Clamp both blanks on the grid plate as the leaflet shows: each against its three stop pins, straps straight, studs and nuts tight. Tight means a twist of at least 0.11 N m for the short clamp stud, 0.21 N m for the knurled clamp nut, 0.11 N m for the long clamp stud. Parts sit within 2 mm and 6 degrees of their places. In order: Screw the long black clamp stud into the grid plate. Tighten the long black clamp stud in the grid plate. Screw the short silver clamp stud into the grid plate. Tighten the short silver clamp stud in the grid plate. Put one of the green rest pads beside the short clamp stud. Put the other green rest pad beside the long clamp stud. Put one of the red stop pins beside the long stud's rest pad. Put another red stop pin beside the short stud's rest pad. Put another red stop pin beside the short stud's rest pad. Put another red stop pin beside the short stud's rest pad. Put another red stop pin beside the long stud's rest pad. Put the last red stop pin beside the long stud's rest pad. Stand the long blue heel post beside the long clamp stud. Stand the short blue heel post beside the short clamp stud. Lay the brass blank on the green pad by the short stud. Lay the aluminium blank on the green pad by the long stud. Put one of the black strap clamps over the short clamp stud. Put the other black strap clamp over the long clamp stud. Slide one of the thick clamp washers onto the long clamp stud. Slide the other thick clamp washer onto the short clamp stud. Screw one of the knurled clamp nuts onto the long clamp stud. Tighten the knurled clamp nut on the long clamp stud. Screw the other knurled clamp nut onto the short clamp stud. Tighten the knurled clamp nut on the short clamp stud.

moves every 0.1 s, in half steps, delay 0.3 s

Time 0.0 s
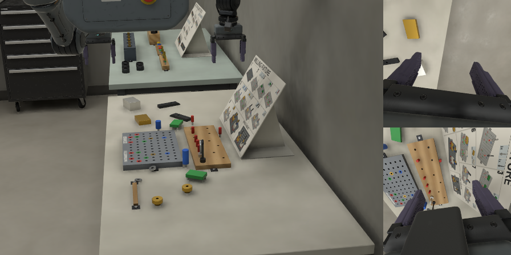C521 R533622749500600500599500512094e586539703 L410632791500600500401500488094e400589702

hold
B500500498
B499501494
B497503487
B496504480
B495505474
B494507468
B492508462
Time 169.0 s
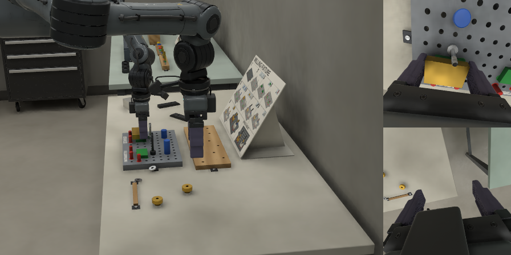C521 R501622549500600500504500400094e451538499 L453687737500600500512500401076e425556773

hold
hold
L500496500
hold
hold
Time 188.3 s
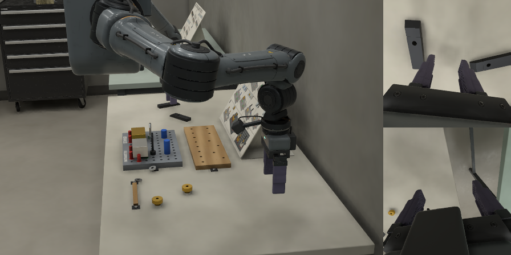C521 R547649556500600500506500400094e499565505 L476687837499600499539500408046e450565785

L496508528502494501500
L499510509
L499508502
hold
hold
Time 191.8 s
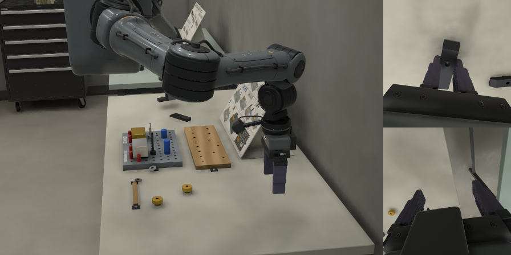C521 R547649556500600500506500400094e499565505 L475688847500600500546500411027e458576782

B457494479
B449493474
B443493471
B440492470
B440492471
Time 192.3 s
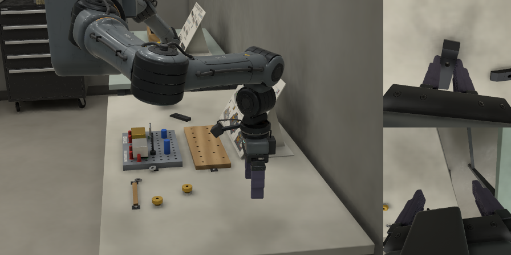C521 R527649547500600500501500400094e471565498 L470688841500600500541500409027e449576777

B443493472
B449494474
B458494479
B468495484
B481497490
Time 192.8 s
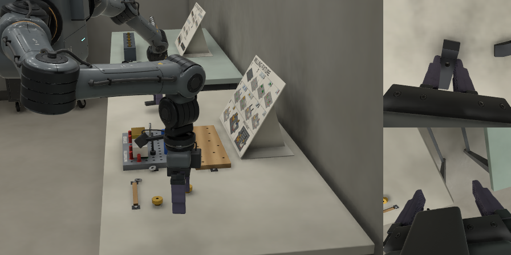C521 R484649533500600500490500401094e424565490 L460688832500600500530500405027e432576770

B493499496
hold
hold
hold
hold
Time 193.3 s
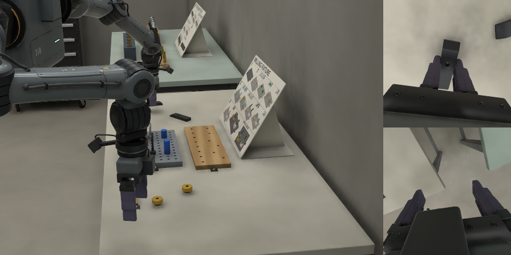C521 R467649529500600500485500401094e410565489 L457688828500600500526500403027e427576769

hold
L501498496500496500500
L500494474500476500500
L501488451500452500500
L503482430500432500500
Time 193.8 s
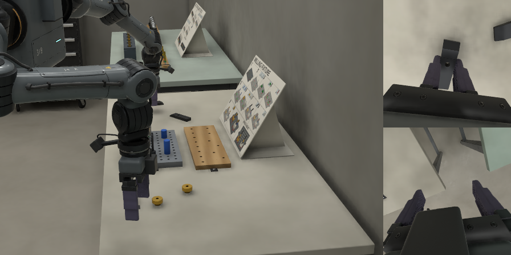C521 R468649529500600500485500401094e410565489 L457688828500600500527500404027e427575769

L506480415500420500500
L504480410498416499500
L505482408497416501500
L504482410497414501500
L505480408498414499500
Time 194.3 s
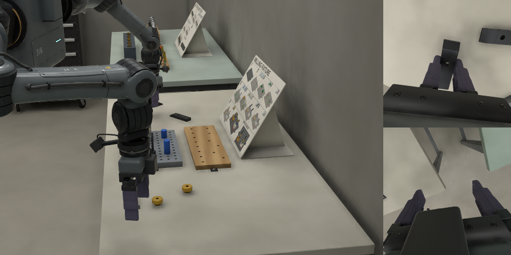C521 R468649529500600500485500401094e410565489 L458684811500600501575501434027e416560774

L503480408499414502500
L504482410499414502500
L506482411500414500500
L504482410498414499500
L504482410498414499500
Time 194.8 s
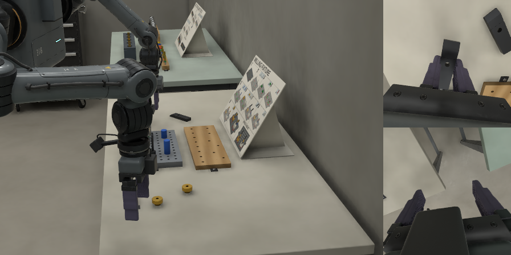C521 R468649529500600500485500401094e410565489 L459679785500600500600500509027e410553775

L504482410499414502500e499508502
L504482410499414502500e503510499
L504480410498414499500e507512500
L502480410500414500500
L504484414500418500500
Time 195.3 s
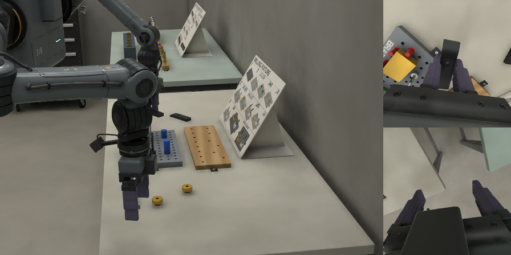C521 R468649529500600500485500401094e410565489 L460674760500600500561500579027e409553775

L505496431498436499500
L504506454498456499500
L502510479499476502500
L502510494
L500506500
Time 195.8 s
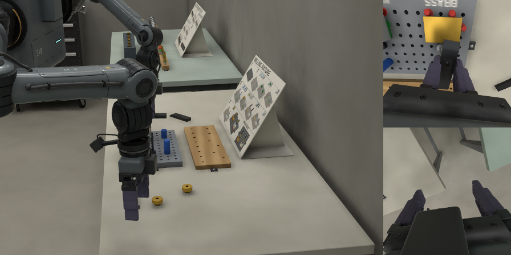C521 R468649529500600500485500401094e410566489 L461672737501600500491500600027e414557774

L499502502
hold
hold
hold
L500502500
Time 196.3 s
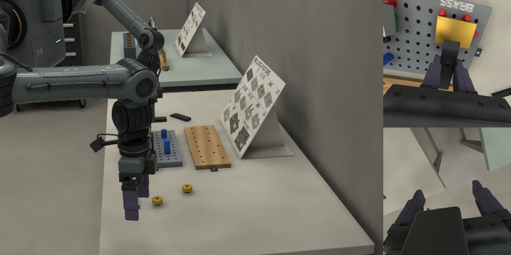C521 R468649529500600500485500401094e410566489 L461673737500600500488500599027e416558774

L500508500
L500510500
L500510500
L500510500
L500510500
L502508501
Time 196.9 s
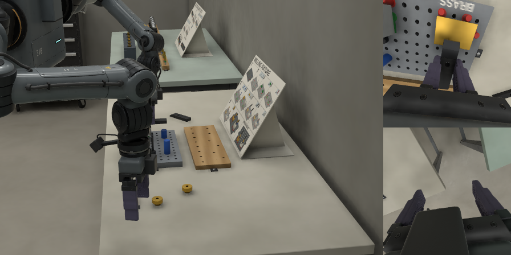C521 R468649529500600500485500401094e410566489 L461676737500600500488500599027e417559774

L502508501
L500508500
L500510500
L502510501
L500510500
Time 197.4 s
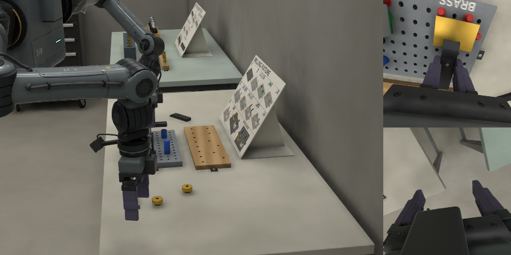C521 R468649529500600500485500401094e410566489 L461679737500600500488500599027e418561774

L500508500
L500508500
L500510500
L500510500
hold
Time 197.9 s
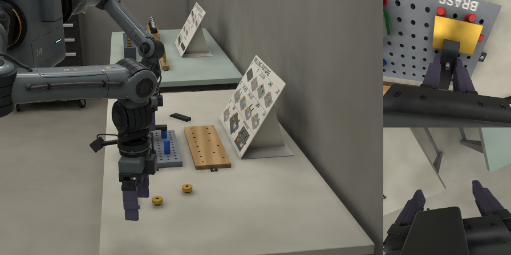C521 R468649529500600500485500401094e410566489 L461682737500600500488500599027e419562773

hold
L500498500
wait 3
L500500500500500500515
L500500500500500500510
hold
hold
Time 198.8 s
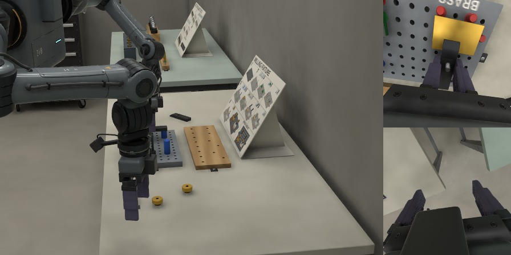C521 R468649529500600500485500401094e410566489 L461682737500600500488500599027e420562773

L500498500
L500476500
L501448506500502500510
L510434528500510500500
L518434553500520500500
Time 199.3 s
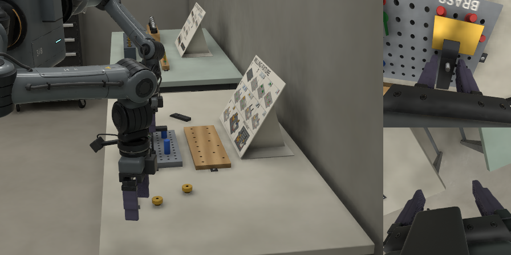C521 R468649529500600500485500401094e410566489 L461680737500600500488500599037e419561773

L527464575500528500500
L532504593500534500500
L536528598500536500500
L535532600500538500500
L534534597501538498500
